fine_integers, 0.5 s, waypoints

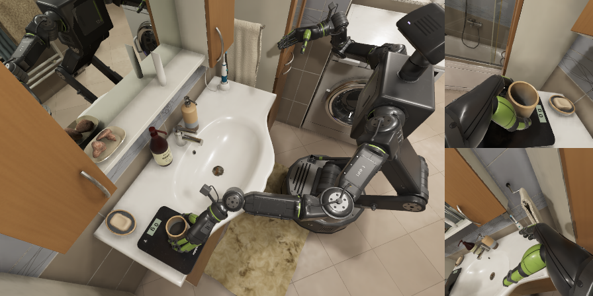R 457 -101 276, 26 88 -40, 94 -32 -10, 96, tips 15 -12 123, 21 106 124, 4 106 125, -13 107 122, -28 104 102. L 545 763 96, 79 18 -59, 21 -98 -1, 65, tips 15 -7 125, 21 -85 125, 4 -89 125, -13 -88 122, -28 -84 109. Camera 306 884 884, 26 -50 -83, -90 -44 -2
45650,-10120,27551,-17991,-11951,-10861,9600,1492,-1201,12307,2112,10563,12425,394,10631,12533,-1256,10666,12163,-2816,10434,10224,54510,76345,9632,-26918,-2796,-13668,6457,1476,-742,12468,2093,-8461,12540,381,-8936,12530,-1262,-8823,12157,-2756,-8407,10910

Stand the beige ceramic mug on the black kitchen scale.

45681,-10145,27526,-17975,-11946,-10873,9600,1492,-1200,12307,2113,10562,12425,393,10631,12533,-1256,10666,12164,-2816,10434,10224,53932,78284,7010,-26789,-2784,-13674,4969,1525,-2492,12318,2043,-7361,12440,431,-8536,12480,-1262,-8574,12157,-2759,-8459,10908
